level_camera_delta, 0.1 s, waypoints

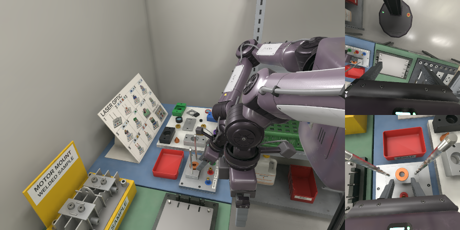R 51 735 715, -48 87 14, 29 0 96, 45. L 108 479 349, 0 100 0, -12 0 -99, 110. Base. Camera 782, -5 56 83, 100 9 0

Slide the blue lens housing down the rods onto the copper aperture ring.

R530490510500490500540 L500500501500500500500 B500500500
